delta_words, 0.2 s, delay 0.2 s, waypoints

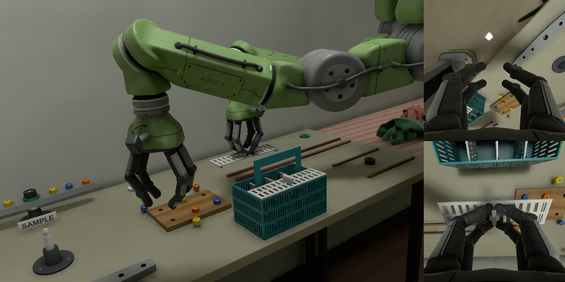R 63 339 1006, -1 100 2, -85 0 -52, 1, tips 19 -9 146, 18 8 146, -18 8 146, -18 -9 146. L -110 277 605, 0 100 0, -96 0 27, 29, tips 18 23 147, 18 -22 147, -18 -23 146, -18 23 147. Base. Camera 488, -3 29 96, 100 9 0

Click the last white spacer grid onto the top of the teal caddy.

R right 43 down 5 near 87 cw 1 tipright 1 close 1t499511495i501483492m501482492r501518491 L away 1 tipaway 0 close 1t500500500i500500500m500499500r500499500 B500500500
